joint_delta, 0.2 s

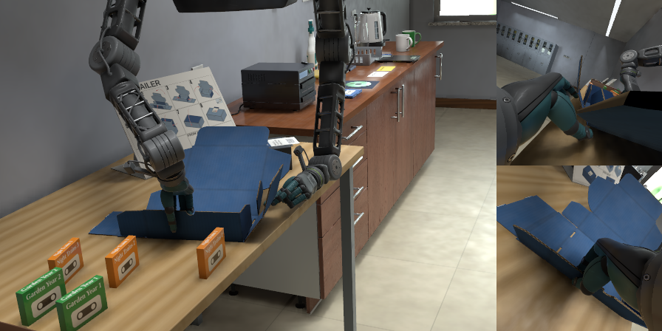R joints 39 5 -72 50 60 -89 -145, 416 -58 34, 16 2 -99, -98 -14 -16, 0, tips 16 34 122, 20 47 124, 3 46 123, -11 45 120. L joints -36 -2 0 71 157 -51 -110, 246 135 36, 58 -71 -39, -81 -46 -37, 51, tips 14 -2 124, 14 -92 126, 6 -43 74, -10 -40 66. Torso joints 574. Base. Camera 1730 561 644, -90 -29 -31, -29 96 -7

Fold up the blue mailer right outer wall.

R496497497493498509497500t503531485i498479489m501494496r500500500 L507502474489529501478499t500500500i500501500m500500500r500500501 B500500500
